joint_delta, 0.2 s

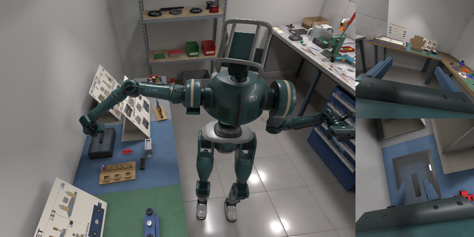R joints 60 102 -104 53 -83 73 120, 37 -795 110, -45 -10 -89, -20 98 -1, 42. L joints -23 5 78 140 -93 63 -31, 272 482 309, 99 11 -7, 11 -99 5, 110. Torso joints 483. Base. Camera 934 -188 1029, -75 -9 -65, -9 100 -4

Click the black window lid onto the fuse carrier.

R499493491495508492500500 L500500500500499500501500 B500500500
